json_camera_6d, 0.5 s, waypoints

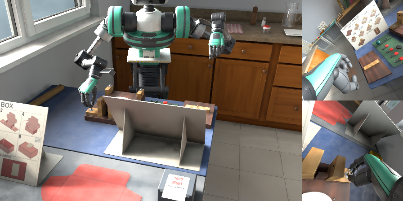R -311 21 1480, 0 88 47, -58 38 -72, 7, tips 14 34 124, 23 57 126, 6 56 125, -10 43 56, -22 42 51. L 314 -216 1502, 0 89 46, 22 -45 87, 15, tips 18 -26 107, 17 -68 108, 6 -43 74, -10 -40 66, -21 -40 59. Base. Camera 1542, 0 -89 -46
{"right": {"position": [-0.311, 0.021, 1.480], "rotation": [0.812, 0.273, -0.515, -0.583, 0.381, -0.717], "gripper": 0.007, "thumb": [0.014, 0.034, 0.124], "index": [0.023, 0.057, 0.126], "middle": [0.006, 0.056, 0.125], "ring": [-0.010, 0.043, 0.056], "little": [-0.022, 0.042, 0.051]}, "left": {"position": [0.314, -0.216, 1.502], "rotation": [-0.975, -0.105, 0.196, 0.223, -0.449, 0.865], "gripper": 0.015, "thumb": [0.018, -0.026, 0.107], "index": [0.017, -0.068, 0.108], "middle": [0.006, -0.043, 0.074], "ring": [-0.010, -0.040, 0.066], "little": [-0.021, -0.040, 0.059]}, "base": [0.000, 0.000, 0.000]}

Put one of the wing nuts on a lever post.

{"right": {"position": [-0.311, 0.030, 1.485], "rotation": [0.812, 0.268, -0.518, -0.583, 0.388, -0.714], "gripper": 0.000, "thumb": [0.015, 0.045, 0.121], "index": [0.023, 0.050, 0.123], "middle": [0.006, 0.052, 0.123], "ring": [-0.010, 0.043, 0.056], "little": [-0.021, 0.041, 0.052]}, "left": {"position": [0.314, -0.216, 1.502], "rotation": [-0.975, -0.105, 0.196, 0.223, -0.449, 0.865], "gripper": 0.015, "thumb": [0.018, -0.026, 0.107], "index": [0.017, -0.068, 0.108], "middle": [0.006, -0.043, 0.074], "ring": [-0.010, -0.040, 0.066], "little": [-0.021, -0.040, 0.058]}, "base": [0.000, 0.000, 0.001]}
